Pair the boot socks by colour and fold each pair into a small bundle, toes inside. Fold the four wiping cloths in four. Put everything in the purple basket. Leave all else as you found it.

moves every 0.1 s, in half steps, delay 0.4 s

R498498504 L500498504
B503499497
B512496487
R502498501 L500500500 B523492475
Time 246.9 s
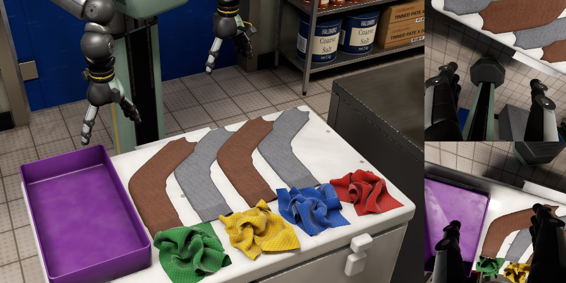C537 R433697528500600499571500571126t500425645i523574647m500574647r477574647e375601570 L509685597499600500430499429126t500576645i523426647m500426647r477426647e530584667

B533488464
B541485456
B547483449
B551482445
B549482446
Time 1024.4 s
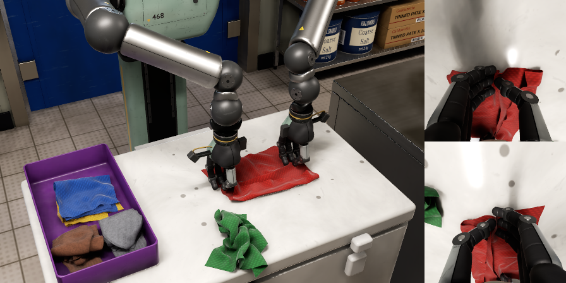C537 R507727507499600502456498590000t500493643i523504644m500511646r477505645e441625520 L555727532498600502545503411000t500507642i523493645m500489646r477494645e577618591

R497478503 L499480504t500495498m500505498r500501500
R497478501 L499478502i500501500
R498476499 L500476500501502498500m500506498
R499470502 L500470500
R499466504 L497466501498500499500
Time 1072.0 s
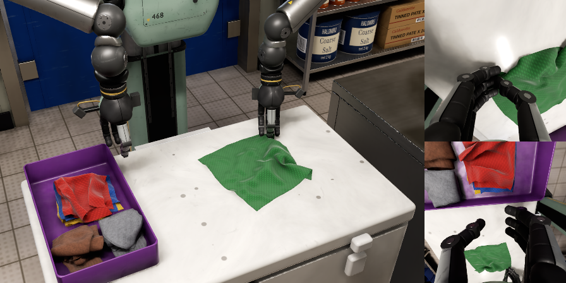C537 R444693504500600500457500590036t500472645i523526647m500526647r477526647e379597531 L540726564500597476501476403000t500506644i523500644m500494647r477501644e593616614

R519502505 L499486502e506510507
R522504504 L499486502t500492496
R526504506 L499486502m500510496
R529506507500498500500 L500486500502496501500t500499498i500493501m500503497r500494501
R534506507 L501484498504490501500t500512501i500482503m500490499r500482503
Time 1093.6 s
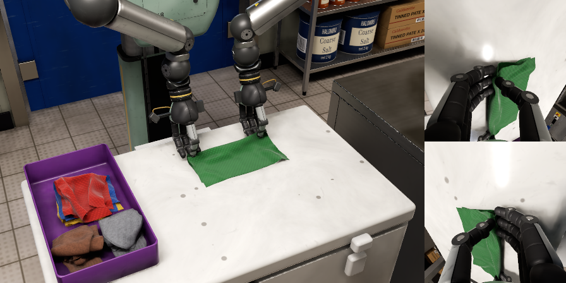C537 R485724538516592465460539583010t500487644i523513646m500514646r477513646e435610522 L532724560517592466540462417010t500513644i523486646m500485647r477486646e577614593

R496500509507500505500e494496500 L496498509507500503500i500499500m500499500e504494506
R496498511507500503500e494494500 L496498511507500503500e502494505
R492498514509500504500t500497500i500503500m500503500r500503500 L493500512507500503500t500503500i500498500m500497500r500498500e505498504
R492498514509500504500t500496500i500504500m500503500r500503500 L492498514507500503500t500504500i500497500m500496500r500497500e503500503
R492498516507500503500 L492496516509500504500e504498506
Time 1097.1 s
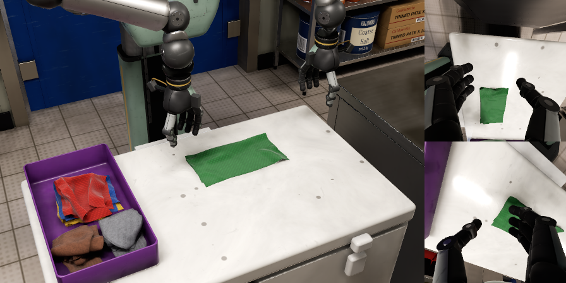C537 R479699524500600499549501587049t500466645i523533646m500533647r477533647e410600523 L573693565500600500542500409079t500549645i523452647m500452647r477452647e595601633

R560516521500528500500
R572522526500532500500
R568522524500532500500 L501500503
R560522523500532500500
R554524521499532497500e562522505
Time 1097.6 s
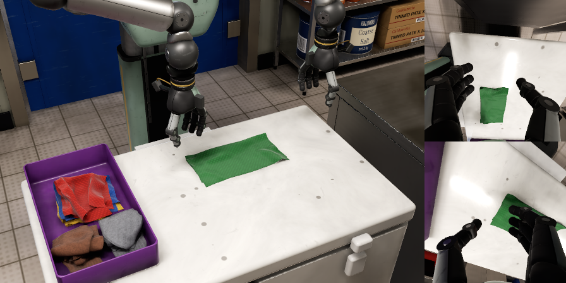C537 R483701525500600500556500583049t500466645i523533646m500533647r477533647e413601522 L572693565500600500542500409079t500549645i523452647m500452647r477452647e595601632

R549524519499532497500e555522506
R545526517501532498500e551524507
R543528517501526498500e545530505
R538528517501518498500e539530504
R533530515501514496500e535530505
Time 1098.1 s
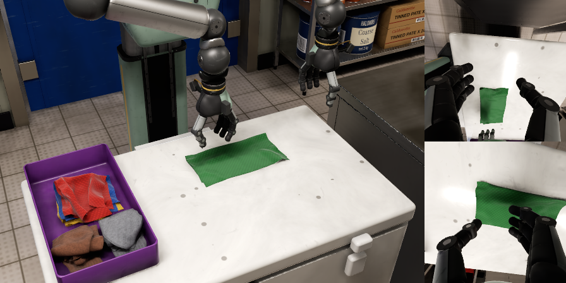C537 R501707531500600500578501563049t500466645i523533646m500533647r477533647e432607522 L573693565500600500542500409079t500549645i523452647m500452647r477452647e595601633

R529532513501510496500
R519530512501508498500
R509526505499506497500
R501522503499504497500
R497518501
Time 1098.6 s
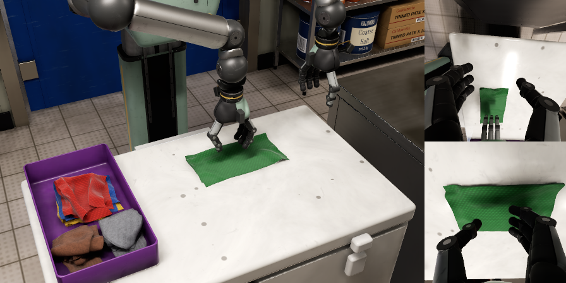C537 R512715535501600501589499546049t500466645i523533646m500533647r477533647e443614524 L573693565500600500542500409079t500549645i523452647m500452647r477452647e595601633

R497516501
R497514501
hold
hold
R497498501
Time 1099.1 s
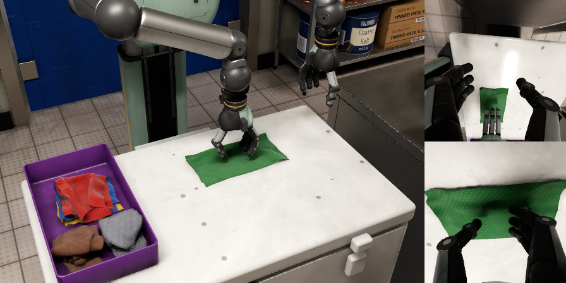C537 R515722536502600501591498542049t500466645i523533646m500533647r477533647e447619524 L573693565500600500542500409079t500549645i523452647m500452647r477452647e595601633

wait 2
R497502501
R497504501
R497504501
R497504501
R497504501
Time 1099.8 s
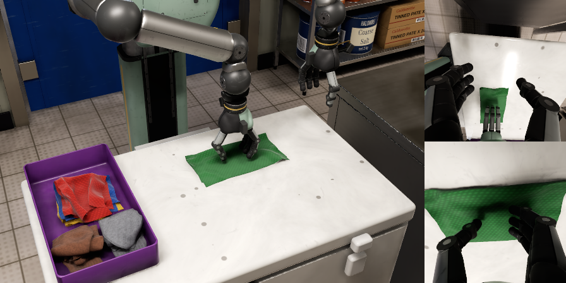C537 R515724536502600501591498542049t500466645i523533646m500533647r477533647e447621524 L573693565500600500542500409079t500549645i523452647m500452647r477452647e595601633

R497504501
R497506501
R497506501
R497504501
R497506501t500502500i500499500m500498500r500499500
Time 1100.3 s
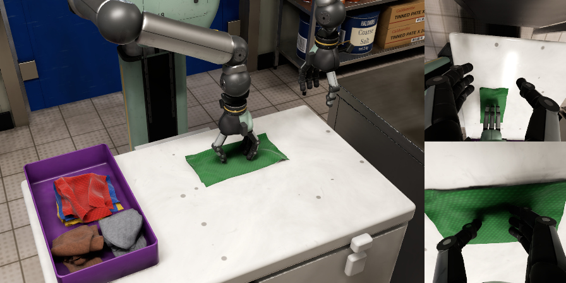C537 R515726536502600501591498542049t500466645i523533646m500533647r477533647e447622524 L573693565500600500542500409079t500549645i523452647m500452647r477452647e595601633

Rt500504500i500498500r500498500
Rt500508498i500496499m500496499r500496499
Rt500512498i500494499m500494499r500494499
Rt500511498r500494499
Rt500509499i500495500m500495500r500494500
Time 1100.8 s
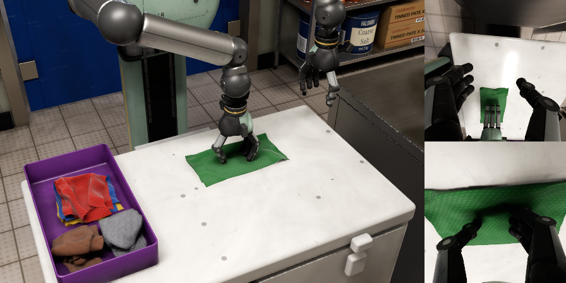C537 R515726536502600500591498542049t500466645i523532646m500532647r477532647e448622524 L573693566500600500542500409079t500549645i523452647m500452647r477452647e595601633

Rt500506499i500495500m500495500r500495500
Rr500496500
R497504503t500501500m500497500
Rt500500501
Rt500498502
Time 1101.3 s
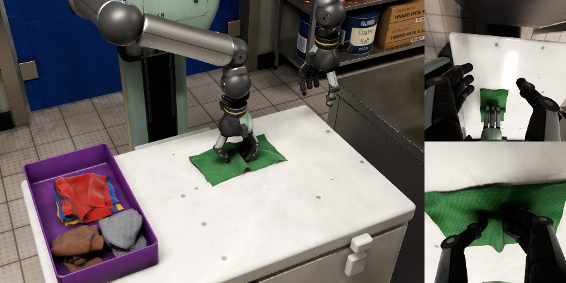C537 R515727536502600500590498543031t500477643i523526646m500526646r477526646e448622524 L573693565500600500542500409079t500549645i523452647m500452647r477452647e595601632

R496506500i500500501m500500501r500500501
Rt500497502
R495504502i500501501m500501501r500501501
Ri500500501
R496506500t500496501
Rt500498501i500499500m500499500r500499500
Rt500500501
Rt500504499i500497499m500497499r500497499
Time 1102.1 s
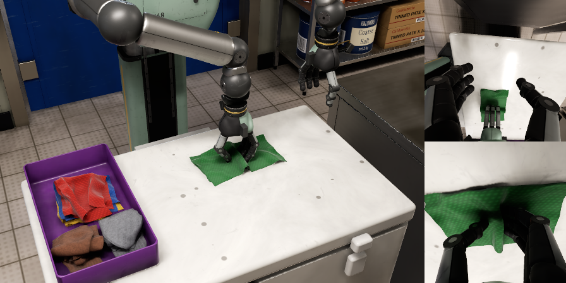C537 R515727536502600500590498543026t500479644i523523646m500523646r477523646e448622524 L573693565500600500542500409079t500549645i523452647m500452647r477452647e595601632

R495504502t500508498i500495499m500495499r500495499
Rt500508498i500495499
R497504501t500507498i500496499m500496499
Rt500505499i500496500m500496500r500497500
hold
R495504502t500501500m500498500
Rt500499501
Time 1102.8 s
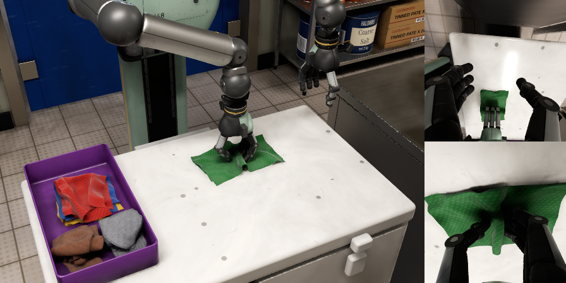C537 R515727536502600501590498543018t500484643i523519646m500519646r477519645e448623524 L573693565500600500542500409079t500549645i523452647m500452647r477452647e595601632

R496506500t500497502i500501501m500500501r500500501
Rt500497502m500501501r500501501
Rt500497502
Rt500496502i500502501
Ri500501501r500501501
R496504500t500498502
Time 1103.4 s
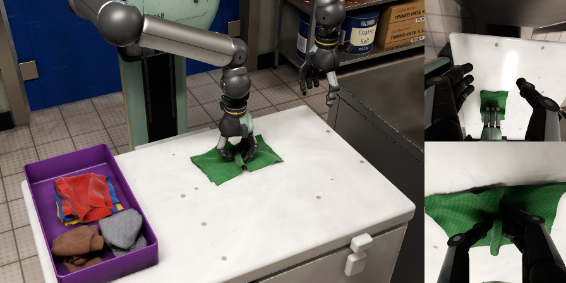C537 R515727536503600501590497543011t500487642i523515645m500516645r477516645e448623524 L573693566500600500542500409079t500549645i523452647m500452647r477452647e595601633

Rt500502500i500499500m500499500r500499500
Rt500506498i500497499m500497499r500497499
Rt500507498i500496499m500496499r500496499
Ri500496499m500496499
R495504502r500497500
Rt500503499i500498500m500497500
Ri500498500r500498500
R496506500t500504499m500496500r500498500
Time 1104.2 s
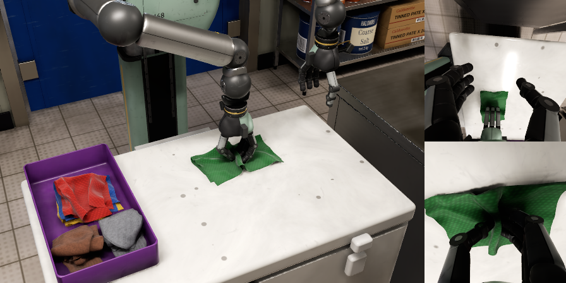C537 R515727536502600501590497543004t500491642i523513645m500514645r477513645e448623524 L573693565500600500542500409079t500549645i523452647m500452647r477452647e595601632

Ri500498500
Rr500498500
Ri500498500
R495504502t500505498m500496499
hold
Rr500498499
hold
hold
R496506500r500498500
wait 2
R496496500m500496499
R496492500502500501500
R497488501i500498499m500496499
R497482501
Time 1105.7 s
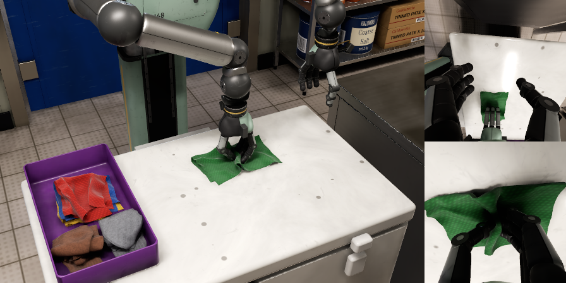C537 R515727536503600501590497543003t500492642i523510645m500513645r477510645e448623524 L573693566500600500542500409079t500549645i523452647m500452647r477452647e595601632

R497476503
R497472503i500499500
R497466501m500495499
R498460499499500502500
R498456499t500504498
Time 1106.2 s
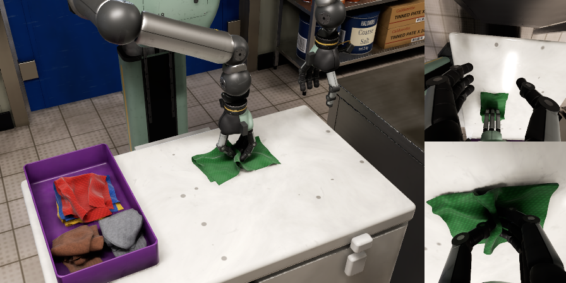C537 R515724536502600501590497543001t500493642i523508644m500512645r477510645e447622524 L573693565500600500542500409079t500549645i523452647m500452647r477452647e595601633

R499452502r500498500
R497450501499500502500
R497446501i500499500e498464510
R497446501t500505499e500450517
R496448500499498502500e501448520
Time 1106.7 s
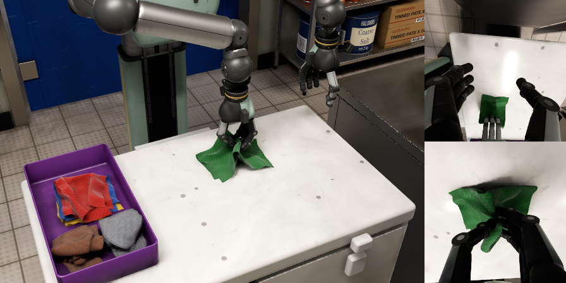C537 R515713536501600501590498543001t500493642i523508645m500512646r477509645e445615524 L573693565500600500542500409079t500549645i523452647m500452647r477452647e595601633

R496452500499494502500e500458517
R496456499499490502500t500505498i500499500m500494499e498470512
R490458494500482500500t500506498i500498500r500498500e488472508
R480458490500474500500m500493498r500498499
R472460485502470501500
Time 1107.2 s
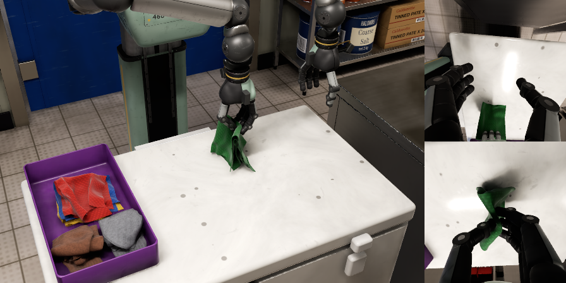C537 R515700536500600500590500544001t500494643i523507645m500512646r477508645e445605527 L573693565500600500542500409079t500549645i523452647m500452647r477452647e595601633

R465460480502470501500t500506497i500498499m500492497r500498499
R461462479500472500500
R458464475500472500500
R458468475500472500500i500499500
R457472473500470500500
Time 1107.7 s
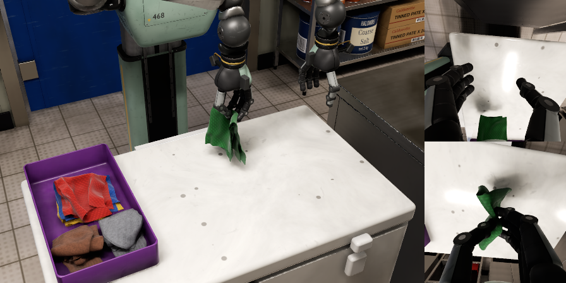C537 R511689533500600501579500562001t500494643i523506645m500513647r477507645e440596530 L573693565500600500542500409079t500549645i523452647m500452647r477452647e595601632

R454474469500470500500
R454476465500472500500e458482503
R451476462500472500500e457482505
R446476456500472500500e455484504
R443478452500472500500e455488504
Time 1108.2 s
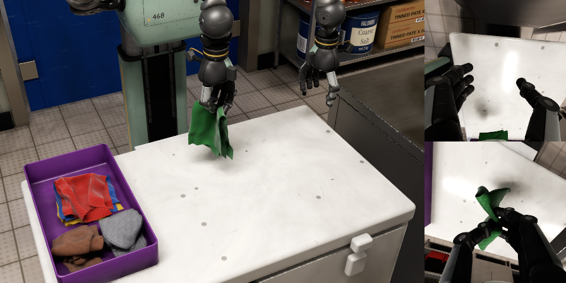C537 R500680526500600500559500581001t500494643i523505645m500513647r477507645e429590530 L573693565500600500542500409079t500549645i523452647m500452647r477452647e595601633

R442480450500470500500e457490505
R438482448500470500500e459492506
R440484449500470500500e464494505
R440488449500470500500e466496504
R441492452500472500500e471498504
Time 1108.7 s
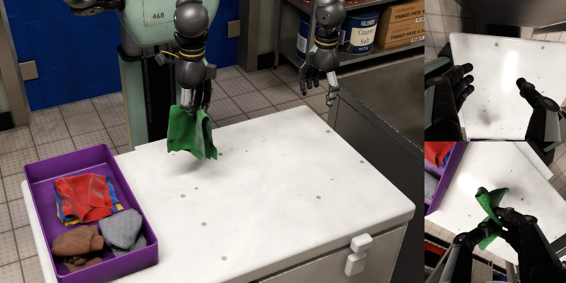C537 R485674513500600500533500594001t500494643i523505645m500513647r477507645e414585531 L573693565500600500542500409079t500549645i523452647m500452647r477452647e595601633

R441496454500474500500e473500504
R442498456500476500500e475500503
R440498455500476500500
R437498452498478499500
R435500451498478499500
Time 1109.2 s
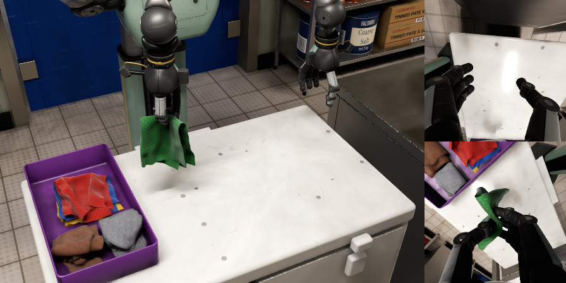C537 R469672499500600501507499600001t500494643i523505645m500513647r477507645e403584533 L573693565500600500542500409079t500549645i523452647m500452647r477452647e595601633

R437500452500478500500
R438498455499478502500
R441498458499476502500
R446498462500476500500
R449498465498478499500
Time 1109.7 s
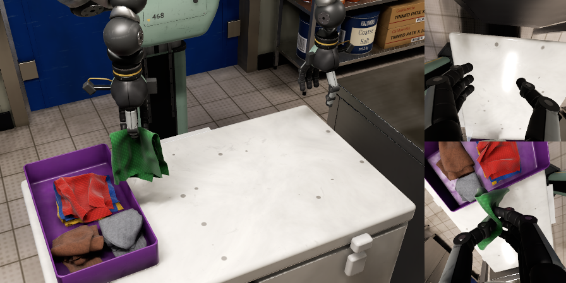C537 R454672487500600501488499599001t500494643i523505645m500513647r477507645e396584533 L573693565500600500542500409079t500549645i523452647m500452647r477452647e595601633

R454498469498478499500
R460500476498480499500
R467504481496488499500e485514494
R470512484493494497500e472520496
R473520487491496496500e466526493
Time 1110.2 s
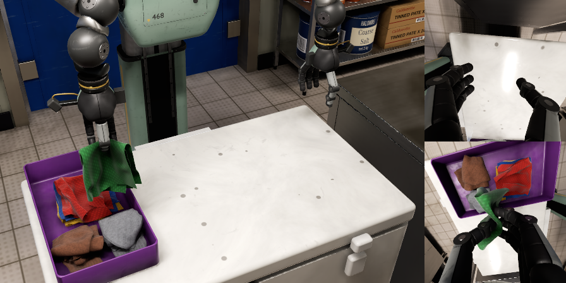C537 R439672476500600500467500595001t500494643i523505645m500513647r477507645e392585534 L573693565500600500542500409079t500549645i523452647m500452647r477452647e595601633

R476526491491496496500e462534492
R479532494491498496500e464534493
R482532495493498497500e468532494
R492518499494498498500
hold
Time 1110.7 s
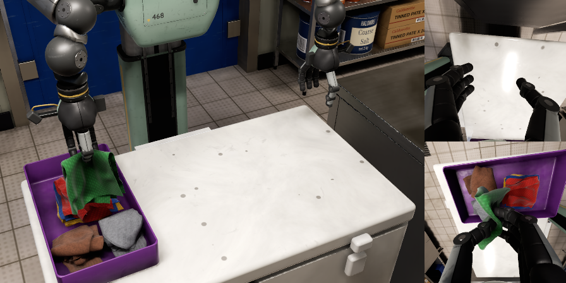C537 R430676470503600495458506591001t500494643i523505645m500513647r477507645e383591533 L573693565500600500542500409079t500549645i523452647m500452647r477452647e595601633

hold
hold
hold
hold
hold
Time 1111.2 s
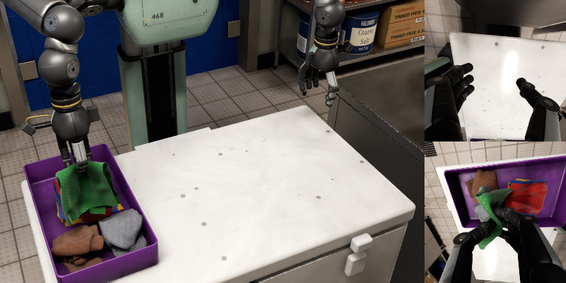C537 R428681469504599491457510590001t500494643i523505645m500513647r477507645e378595533 L572693565500600500542500409079t500549645i523452647m500452647r477452647e595601633

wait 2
R503502497491500495500e480518501
R505506493480500490500e455536504
R502512494476500489500e446546507
R503514497476500489500e448550508
R503520499476500489500e447556510
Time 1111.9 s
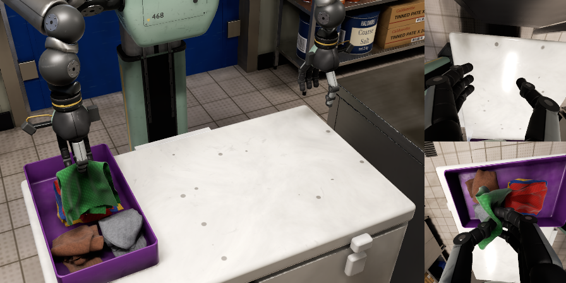C537 R428680469504599491458510590001t500494643i523505645m500513647r477507645e378595533 L573693565500600500542500409079t500549645i523452647m500452647r477452647e595601633

R501524503476500489500e450554513
R500530504478500489500e451556515
R498530506480500490500m500492498e457554516
R496526509486500492500
R494518515493500495500
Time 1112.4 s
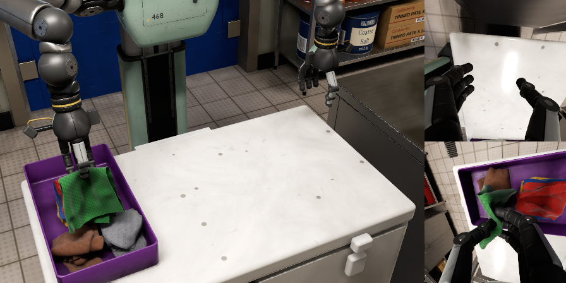C537 R430684467513595472459531586001t500494643i523505645m500513647r477506645e364607535 L572693565500600500542500409079t500549645i523452647m500452647r477452647e595601633

R491514522
R488512530t500507497
R485514533
R487514529
R488516525502500501500
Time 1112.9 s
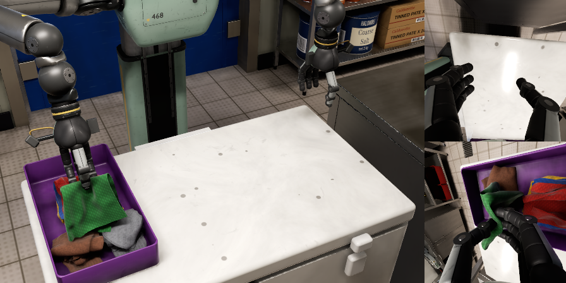C537 R429692468520589458463546580001t500494643i523505645m500512647r477506645e354619539 L572693565500600500542500409079t500549645i523452647m500452647r477452647e595601632

R491518524
R491520524503500503500i500499500
R491520524e495520502
R489520524504500501500e494518504
R489520524r500498500
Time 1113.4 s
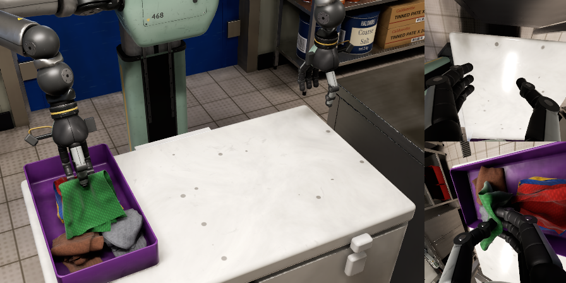C537 R426696475520589458463546580001t500494643i523505645m500512647r477506645e349623543 L572693565500600500542500409079t500549645i523452647m500452647r477452647e595601632

R491516524502500501500
R491518524504500501500
R491518524m500491497
R489520524502500501500
R489518524502500501500
